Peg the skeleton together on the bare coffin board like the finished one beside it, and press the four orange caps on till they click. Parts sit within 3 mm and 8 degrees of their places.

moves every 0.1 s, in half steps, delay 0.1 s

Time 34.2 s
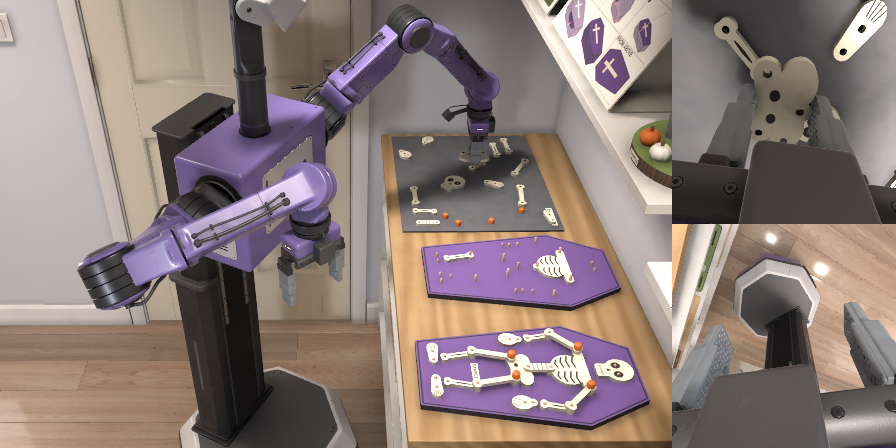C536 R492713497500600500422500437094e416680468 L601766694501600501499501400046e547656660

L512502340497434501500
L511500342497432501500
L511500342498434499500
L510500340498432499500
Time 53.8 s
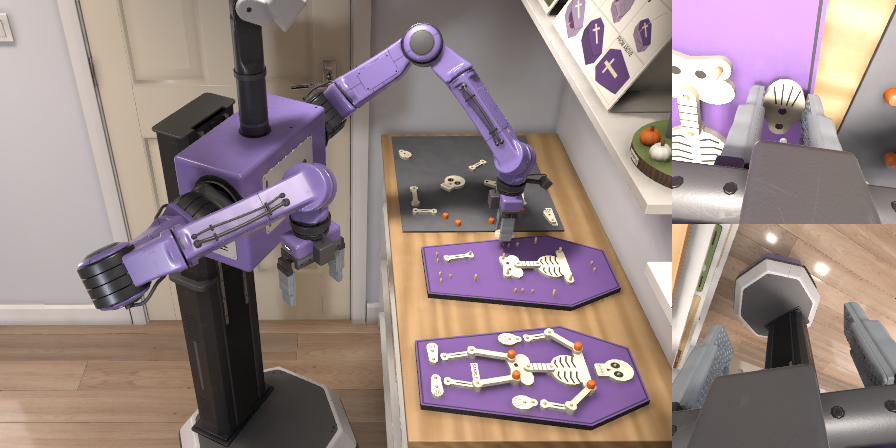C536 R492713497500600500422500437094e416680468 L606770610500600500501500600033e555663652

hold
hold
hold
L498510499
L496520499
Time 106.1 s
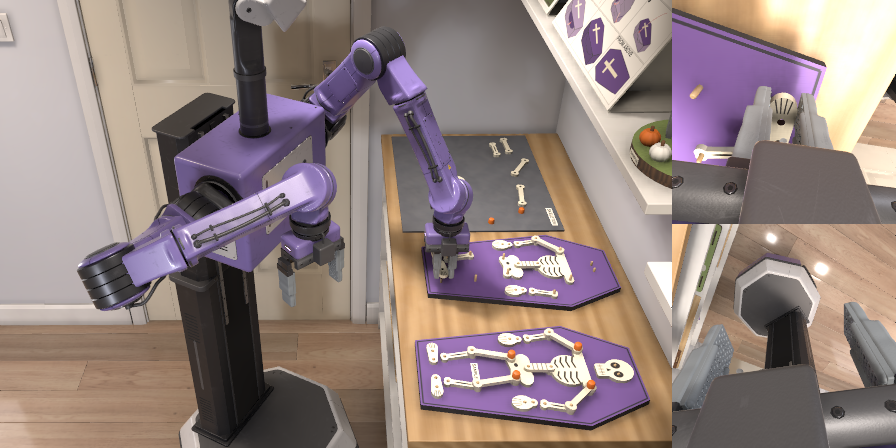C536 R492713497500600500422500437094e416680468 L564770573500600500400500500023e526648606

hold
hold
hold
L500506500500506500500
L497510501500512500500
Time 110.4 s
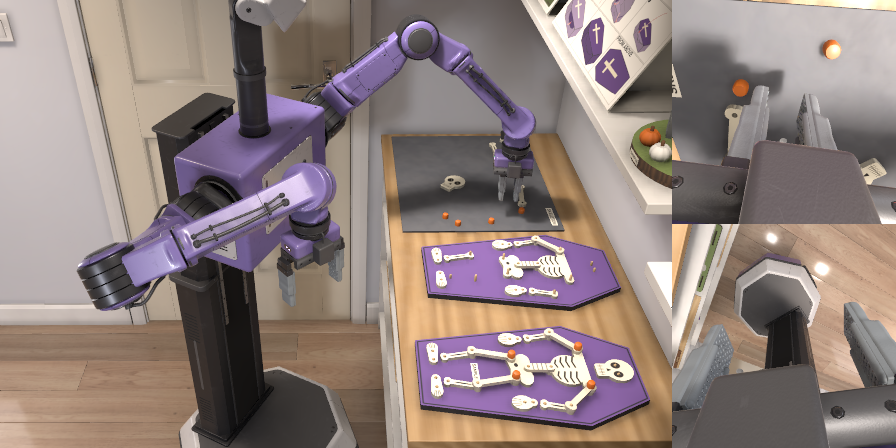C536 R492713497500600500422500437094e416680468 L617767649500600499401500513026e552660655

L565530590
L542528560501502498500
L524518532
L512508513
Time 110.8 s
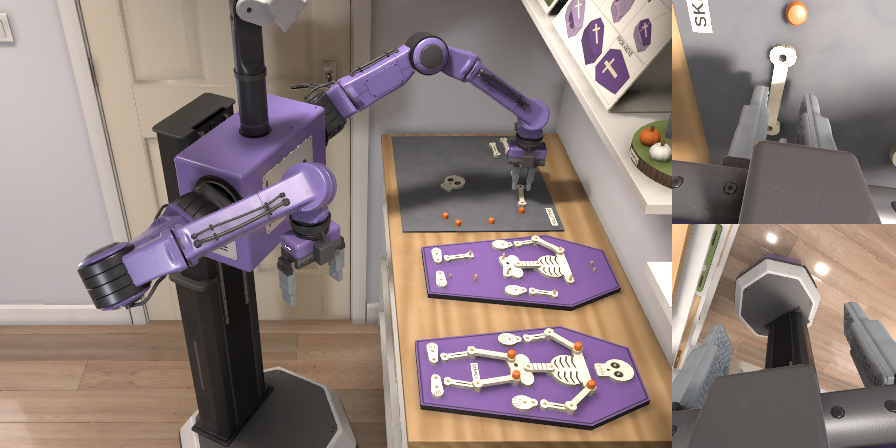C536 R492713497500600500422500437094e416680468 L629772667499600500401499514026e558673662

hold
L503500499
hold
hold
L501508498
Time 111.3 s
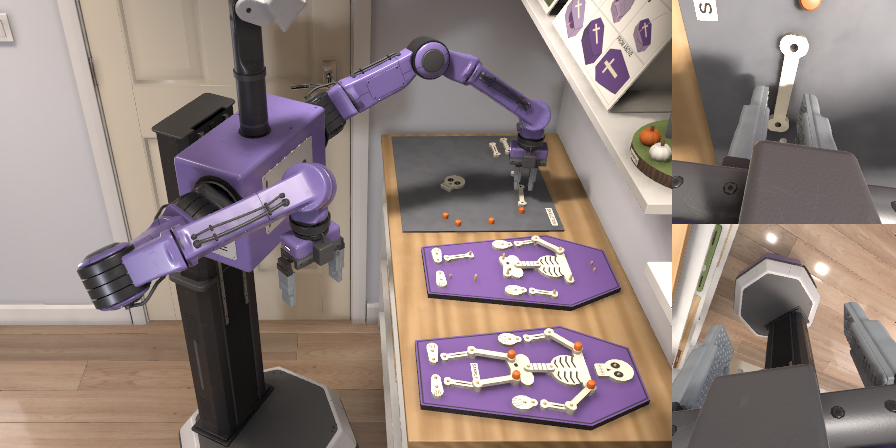C536 R492713497500600500422500437094e416680468 L630773668500600500401500515026e558675663

L499518497500498500500
L499528497
L498532499
L500528500
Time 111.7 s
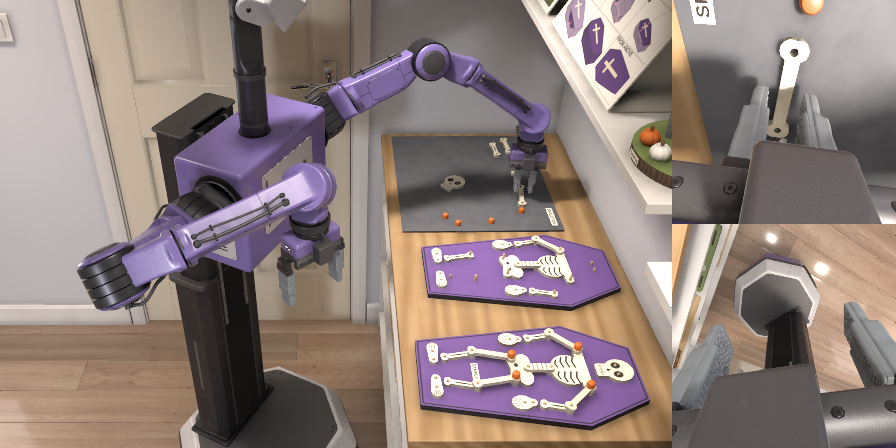C536 R492713497500600500422500437094e416680468 L630776668500600500401500514026e560677662

L500520500
L500512500
L500506500500500500474
hold
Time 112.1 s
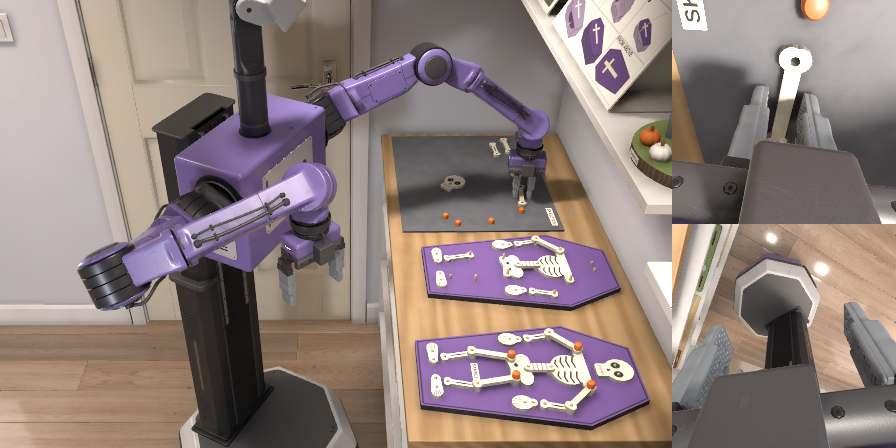C536 R492713497500600500422500437094e416680468 L630780668500600500401500514026e560679662

hold
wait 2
L500492500
L498482499
L495458490500494500500
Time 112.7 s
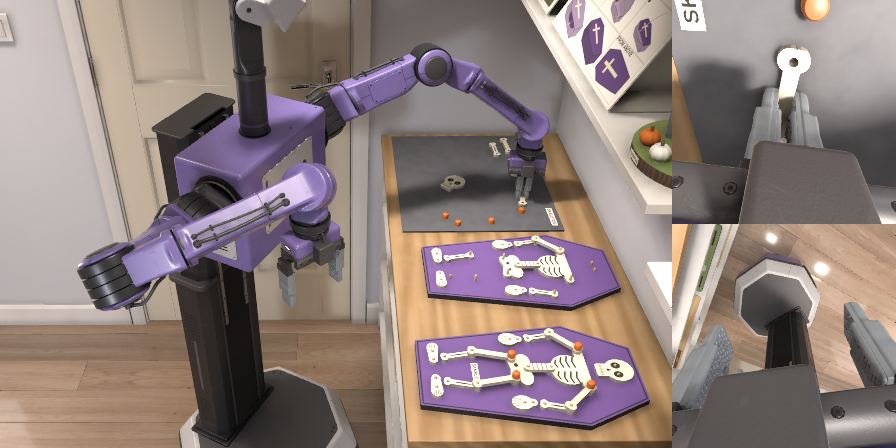C536 R492713497500600500422500437094e416680468 L630780668500600500401500514011e560679662

L487438476500486500500e483448483
L474434448500470500500
L457444420500452500500
L443466389499434502500
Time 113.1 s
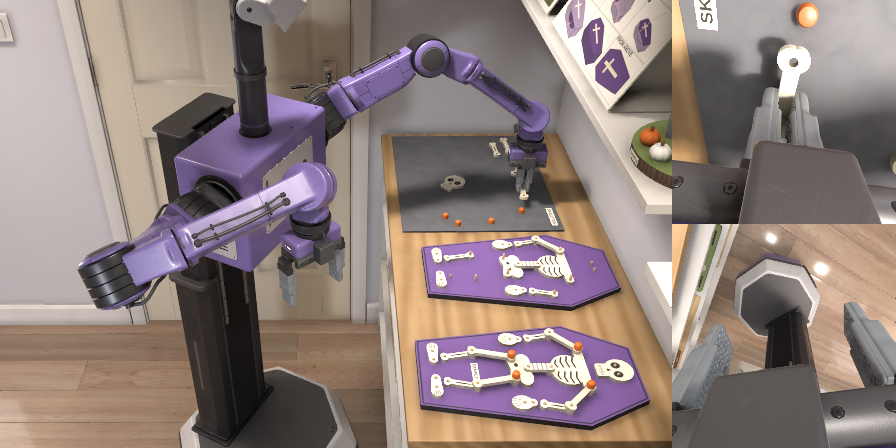C536 R492713497500600500422500437094e416680468 L629771664501600500400501506011e557671660

L433484371499422502500
L428496360499414502500
L425500355499412502500
L425500355497412501500
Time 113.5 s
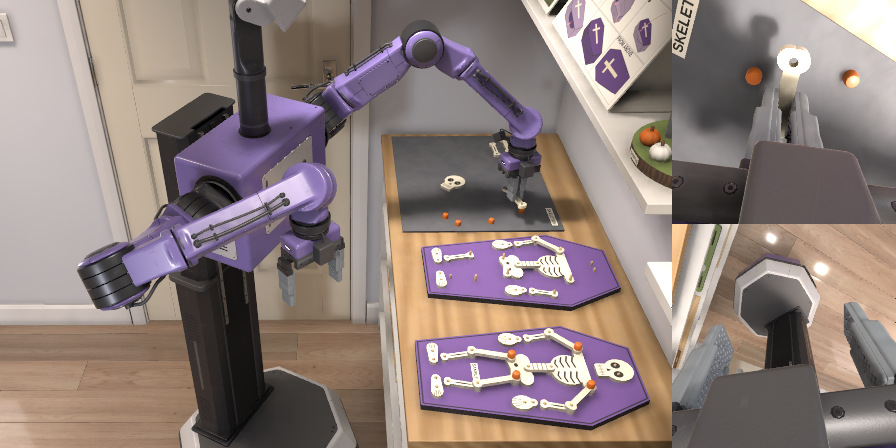C536 R492713497500600500422500437094e416680468 L616767640501600500410501457011e551657640

L424502353497412501500
L425504355497412501500e449484379
L428506360499416502500
L436512378499426502500
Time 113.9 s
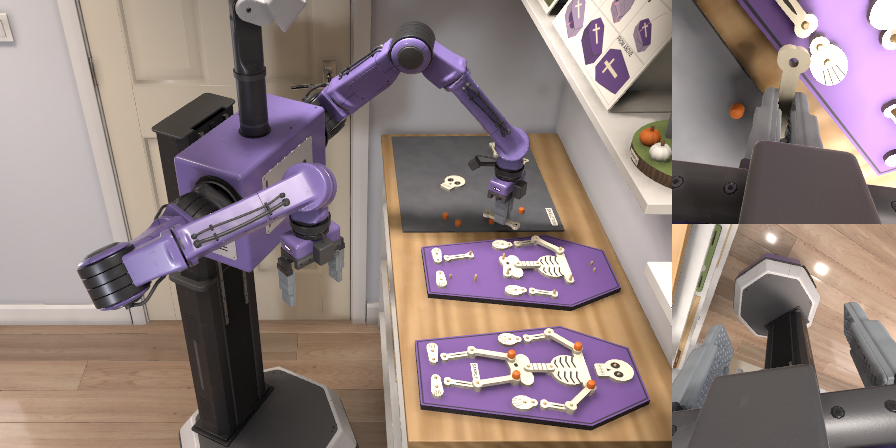C536 R492713497500600500422500437094e416680468 L605766618501600500440501420011e544653624

L449516400499440502500
L465518434497460501500
L482514463497478501500
L493510485
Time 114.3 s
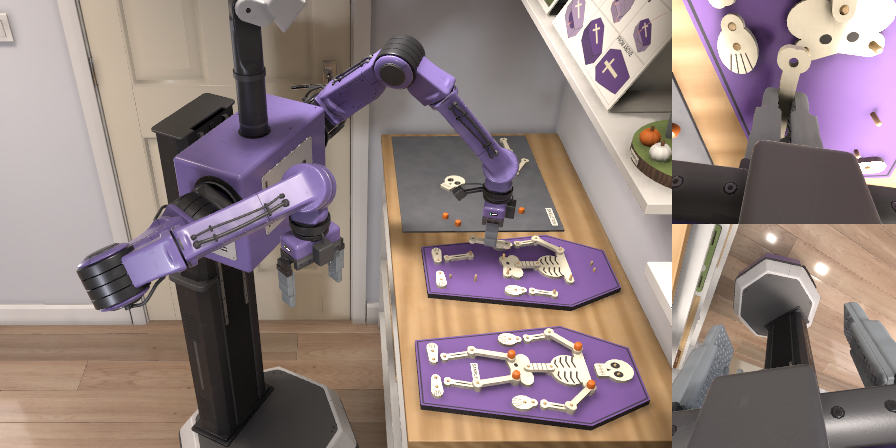C536 R492713497500600500422500437094e416680468 L595769600500600501475501403011e537654609

L498508495
hold
hold
hold
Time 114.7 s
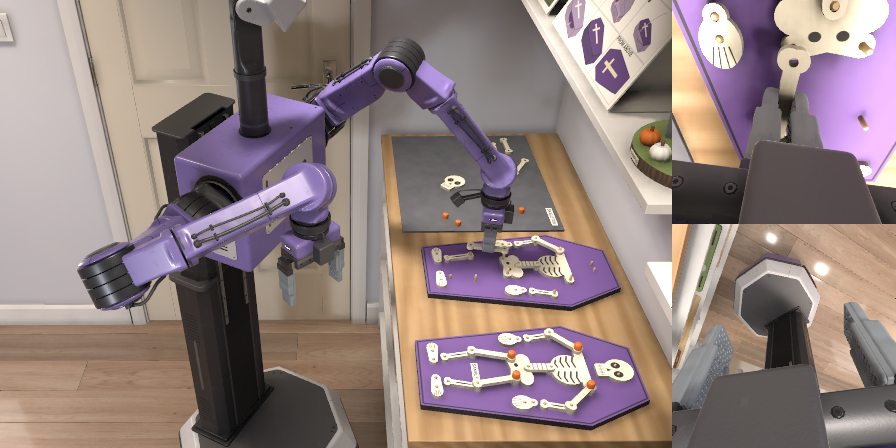C536 R492713497500600500422500437094e416680468 L594770598500600500478500402011e537655608

hold
L500502500
L503506499
L503516499
L500524500
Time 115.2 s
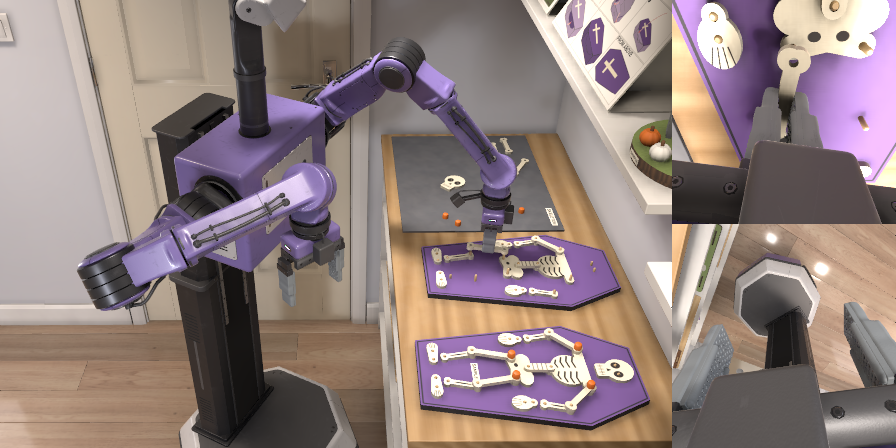C536 R492713497500600500422500437094e416680468 L594771598500600500478500402011e537655608

L499528502
L500526500
L500518500
hold
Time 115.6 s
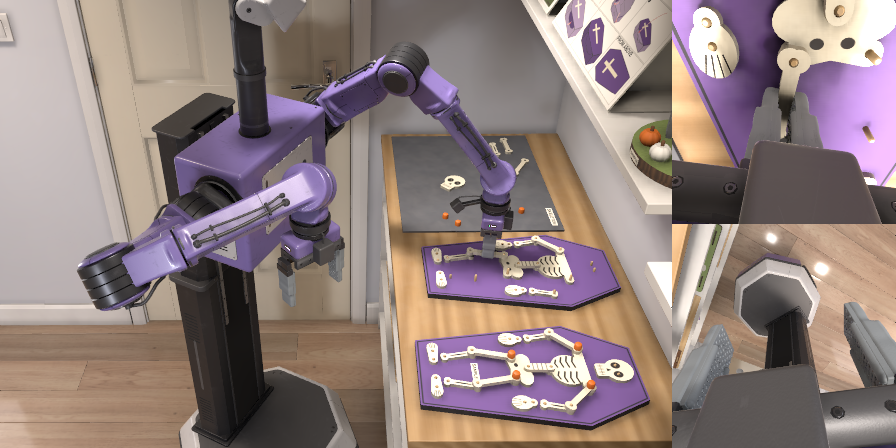C536 R492713497500600500422500437094e416680468 L595775598500600500478500402011e539658607

hold
L500502500501498498510
L500502500500498500508
hold
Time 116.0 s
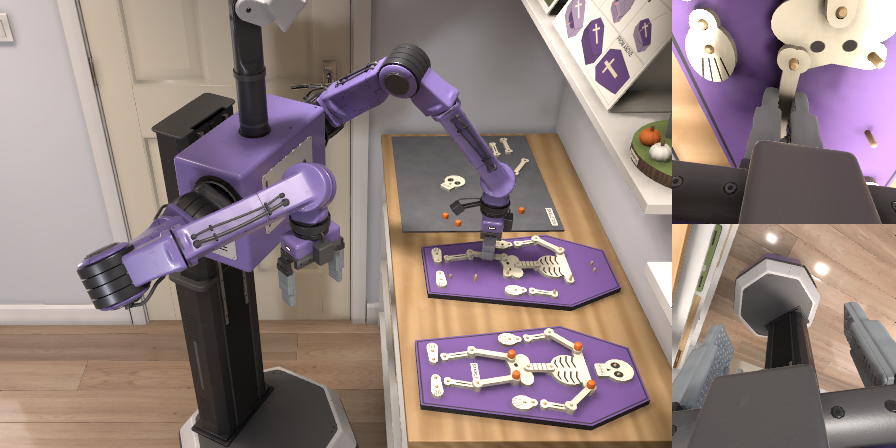C536 R492713497500600500422500437094e416680468 L594776598500600500478500402019e540658607

L500500500500500500500
L500498500
L500492500
L500480500
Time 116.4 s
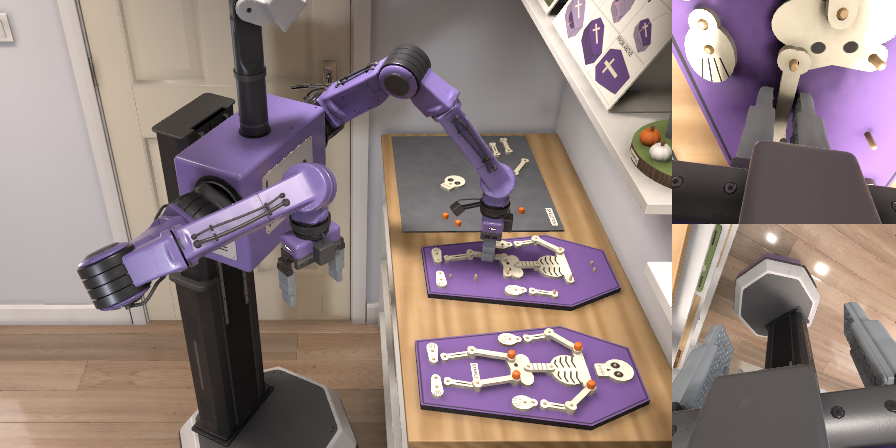C536 R492713497500600500422500437094e416680468 L595776598500600500479500402019e540658607

L499456502
L497432509500498500500
L488422527500492500500
L479428550500482500500
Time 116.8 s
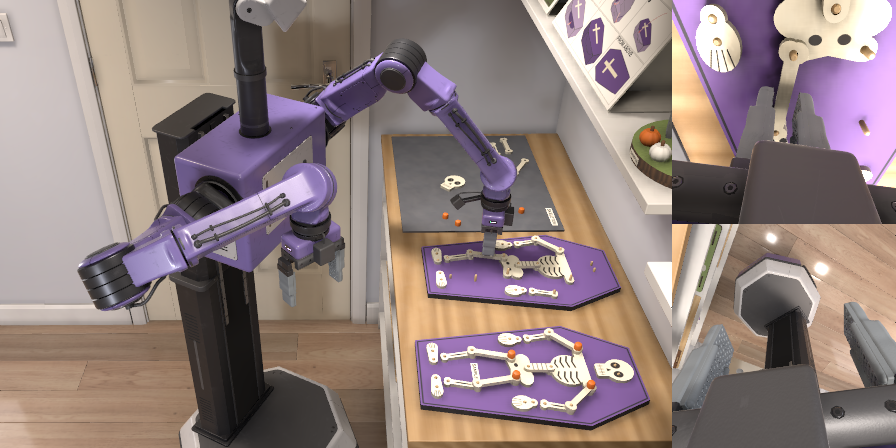C536 R492713497500600500422500437094e416680468 L594770598500600500479500402019e537655608

L465450583500470500500
L455474611499460502500e466458534
L443490632499452502500
L437498643500448500500
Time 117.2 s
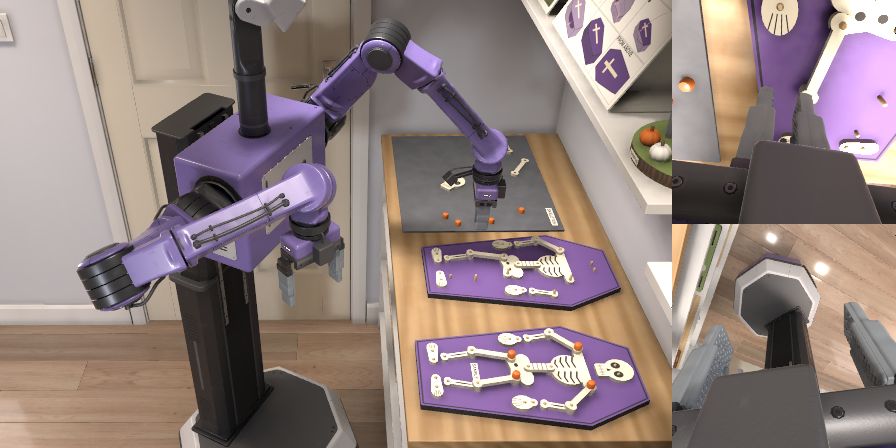C536 R492713497500600500422500437094e416680468 L589760611500600500495500400019e529646614

L430500645500446500500
L425502645502446501500
L424500643502446501500
L422500642502446501500
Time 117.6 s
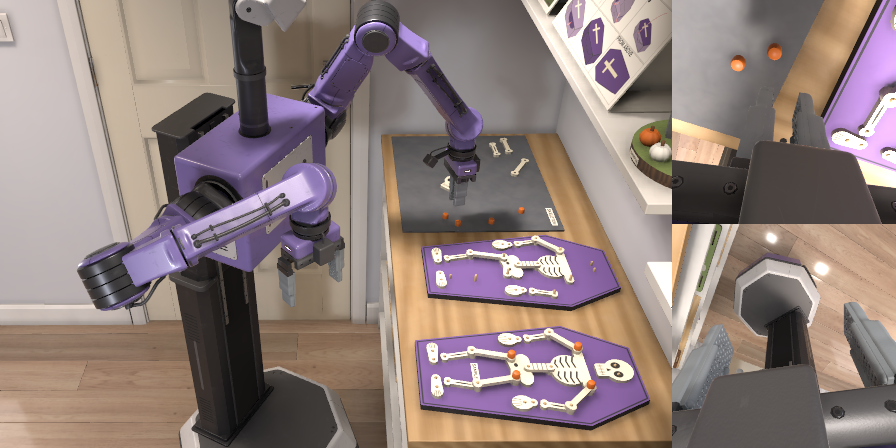C536 R492713497500600500422500437094e416680468 L577759636501600499527499404019e525640623

L420500641502446501500
L417502640502446501500e493490548
L413502638501446503500e496494545
L410502635501446503500e509502533
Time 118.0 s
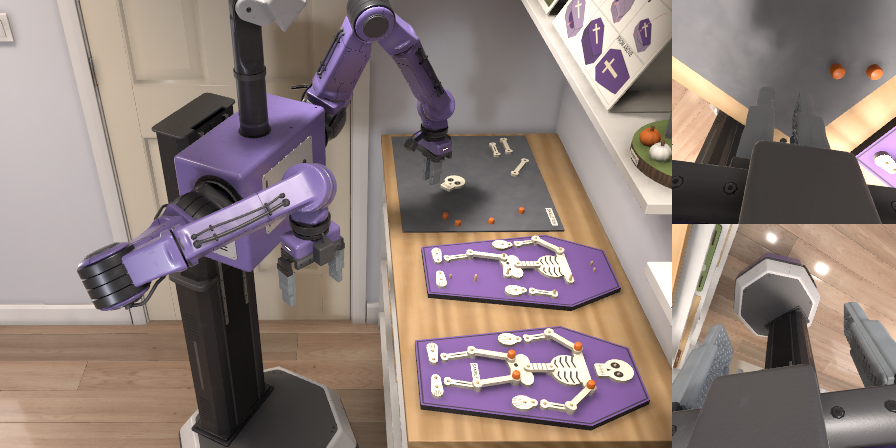C536 R492713497500600500422500437094e416680468 L562759663501600499560499420019e522636635

L408500634502446501500e524508526
L408500634504446501500e540514525
L406498634504446501500e540516542
L402500632504446501500e543524556
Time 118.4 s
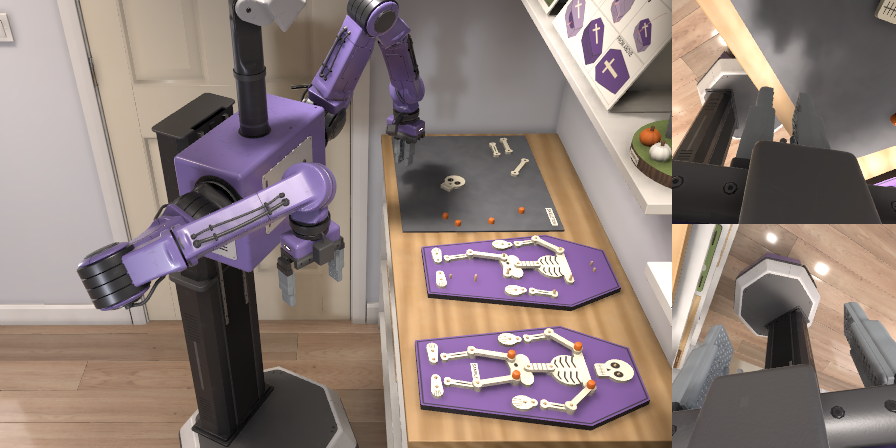C536 R492713497500600500422500437094e416680468 L547760683501600498580498440019e525637640

L401500630504448501500e536526569
L401500623503450503500e541534573
L413498609503456503500e532532569
L429498589502464501500e522526561
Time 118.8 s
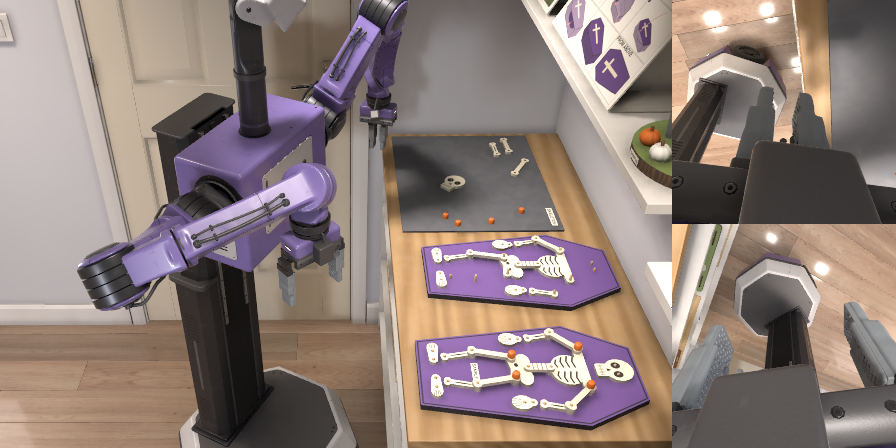C536 R492713497500600500422500437094e416680468 L531760705501600499595499469019e531641652

L453498559502476501500e509518544
L472498535502486501500
hold
L496498505
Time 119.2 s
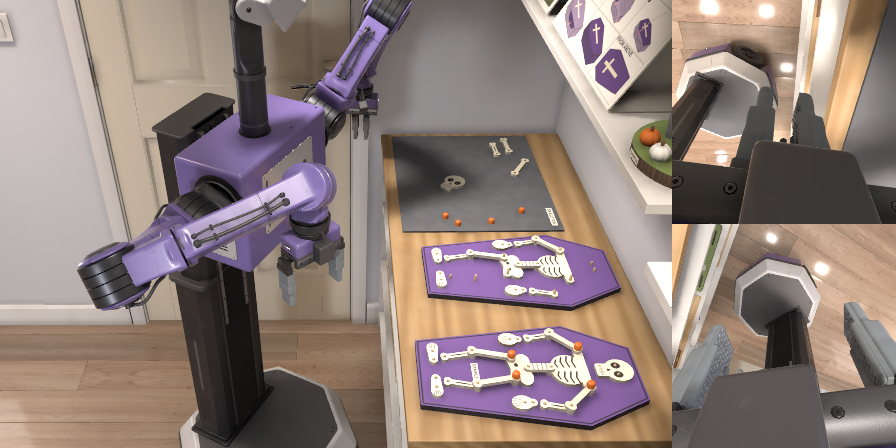C536 R492713497500600500422500437094e416680468 L521760717501600499599499486019e534645661

hold
hold
hold
hold
B500500496
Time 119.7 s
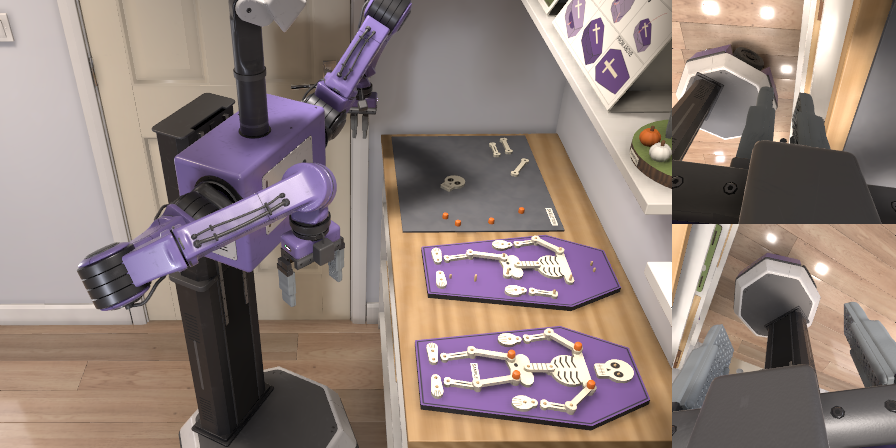C536 R492713497500600500422500437094e416680468 L520760718500600500599500487019e534645661

B500500489
B500500479
B500500470
L501500498 B500500462
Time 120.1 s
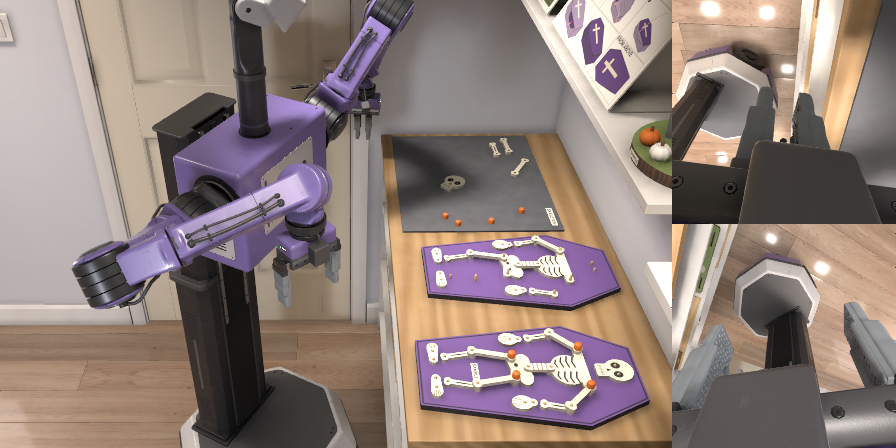C536 R490713496500600500420500439094e413680469 L524760716500600500599500484019e536645659

R498500499 B500500455
R498500499 L502500499 B500500448
B500500441
B500500434
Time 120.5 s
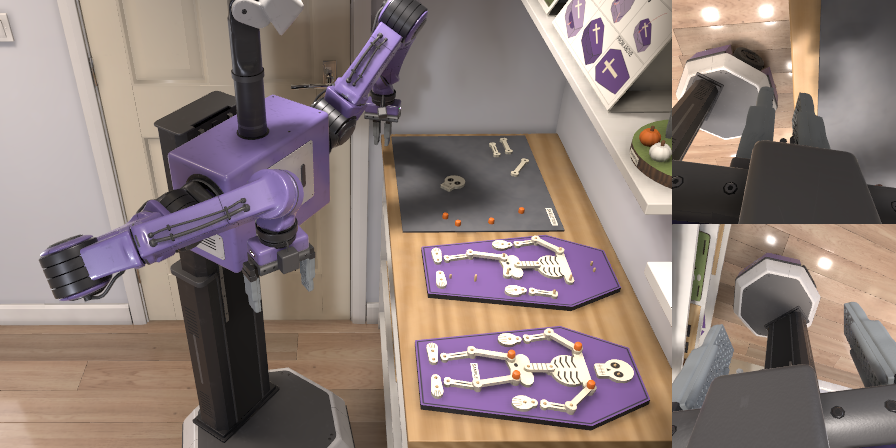C536 R474713491500600500412500452094e392680477 L541760704500600499595500470019e545645643

R498500500 B500500429
B500500425
R498500500 B500500421
L500500500500502500500 B500500417
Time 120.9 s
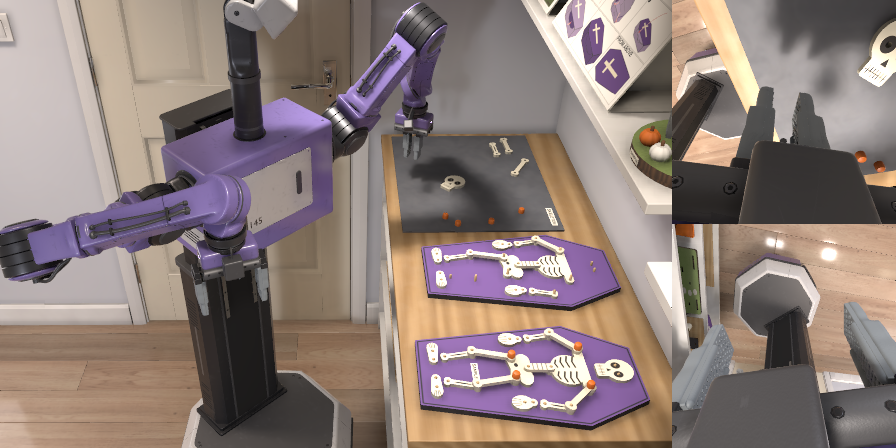C536 R452713488500600500404500471094e367680492 L561760683500600500587500451019e552645622

B500500415
B500500413
B500500413
B500500413
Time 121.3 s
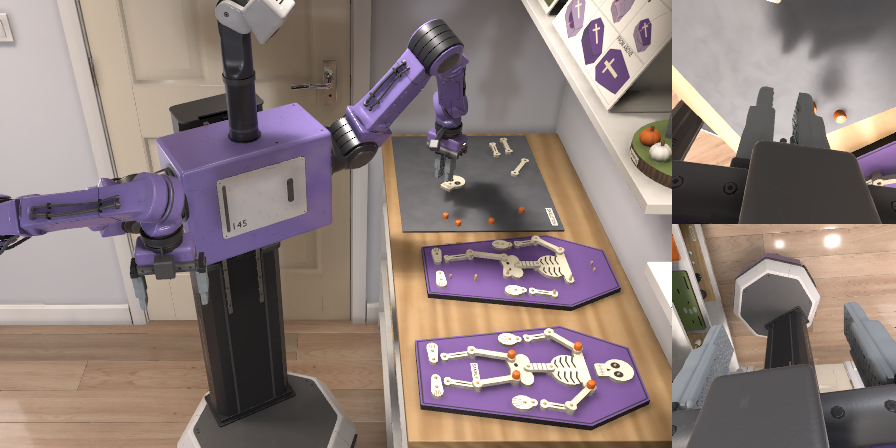C536 R428713490500600500400500492094e349680509 L576760657500600500574500433019e555645602

B500500414
L500500500 B500500415
B501500419
B501500423
